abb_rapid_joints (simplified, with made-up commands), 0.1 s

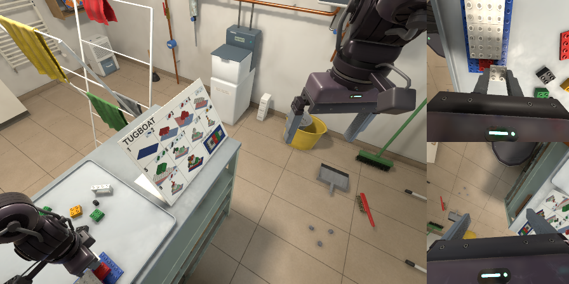R joints -14 141 40 121 -72 50 154, 387 -217 424, 0 0 -100, 0 100 0, 110. L joints 47 89 -81 130 -63 -22 87, 267 332 70, 0 0 -100, 62 79 0, 31. Torso joints 852. Base. Camera 132 -2 701, 66 -3 -75, -4 -100 0
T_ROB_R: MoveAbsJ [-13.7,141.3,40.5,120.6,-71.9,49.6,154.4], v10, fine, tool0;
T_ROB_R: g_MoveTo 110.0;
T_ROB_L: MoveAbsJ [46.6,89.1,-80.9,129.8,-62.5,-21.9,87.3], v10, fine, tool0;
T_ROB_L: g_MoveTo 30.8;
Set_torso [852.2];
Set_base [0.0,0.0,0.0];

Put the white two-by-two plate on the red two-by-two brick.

T_ROB_R: MoveAbsJ [-13.8,141.4,40.5,120.5,-71.8,49.6,154.4], v10, fine, tool0;
T_ROB_L: MoveAbsJ [45.0,88.2,-82.0,132.5,-61.6,-25.3,91.0], v200, fine, tool0;
T_ROB_L: g_MoveTo 0.0;
